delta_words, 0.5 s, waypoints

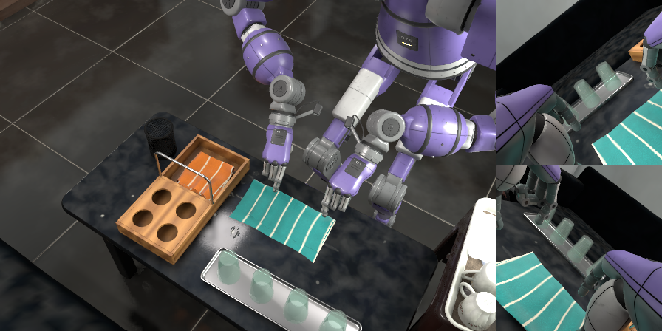R 77 956 709, -6 98 -19, -22 -19 -96, 34, tips 14 13 124, 15 81 125, 7 43 74, -10 40 66. L 202 932 613, -14 97 -18, 62 23 75, 35, tips 15 -13 124, 15 -81 125, 7 -44 74, -10 -41 66. Base. Camera 1485, 0 79 62, 100 0 0

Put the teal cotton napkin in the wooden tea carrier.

R right 11 up 2 near 28 tipaway 7 ccw 35 tipleft 1 open 1t500500500i500500500m500500500r500500499 L left 4 up 58 near 85 tipaway 8 cw 13 tipright 8 open 1t500500500i500500500m500500500r500500499 B500500500
